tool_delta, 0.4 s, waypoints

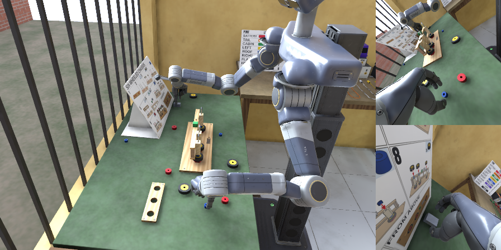R -50 733 1432, 0 100 3, 17 -3 99, 45, tips 15 16 124, 23 77 125, 6 77 125, -10 40 66, -21 39 60. L 77 740 681, -1 100 5, 16 5 -99, 34, tips 15 -22 124, 24 -71 125, 6 -71 125, -10 -40 66, -21 -39 60. Base. Camera 776, 1 53 85, 100 -1 0

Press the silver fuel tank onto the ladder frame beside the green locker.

R501499500500500500499t500499500r500500500l500500500 L500500500500500500501t500500500i500500500m500501500r499500500l500500500 B501500500
